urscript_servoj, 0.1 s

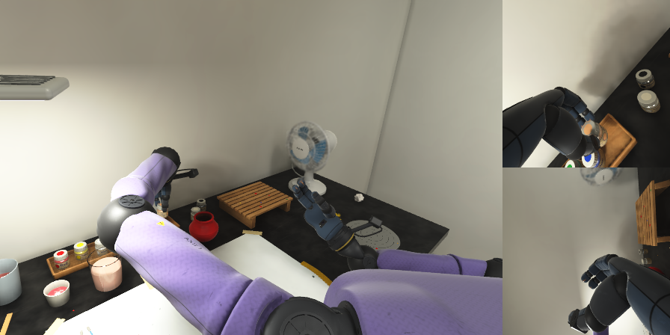R joints 86 0 -88 90 103 39 90, 526 201 993, -19 59 78, 88 45 -13, 48, tips 17 8 105, 26 72 107, 7 72 107. L joints -51 118 65 64 77 -59 43, 683 595 839, -1 1 -100, -81 -59 0, 21, tips 16 -18 106, 26 -55 107, 7 -55 107. Torso joints 129. Camera -95 322 1307, 92 2 -39, 4 -100 6
servoj([1.5060, -0.0013, -1.5298, 1.5648, 1.7948, 0.6892, 1.5702]) # right
rq_move(106) # right
set_thumb([0.017, 0.008, 0.105]) # right
set_index([0.026, 0.072, 0.107]) # right
set_middle([0.007, 0.072, 0.107]) # right
servoj([-0.8943, 2.0573, 1.1272, 1.1219, 1.3366, -1.0276, 0.7536]) # left
rq_move(190) # left
set_thumb([0.016, -0.018, 0.106]) # left
set_index([0.026, -0.055, 0.107]) # left
set_middle([0.007, -0.055, 0.107]) # left
set_torso([0.129])

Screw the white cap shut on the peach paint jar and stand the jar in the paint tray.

servoj([-0.9014, 2.0566, 1.1231, 1.1203, 1.3370, -1.0169, 0.7550]) # left
rq_move(236) # left
set_thumb([0.016, -0.032, 0.103]) # left
set_index([0.026, -0.046, 0.104]) # left
set_middle([0.007, -0.050, 0.105]) # left
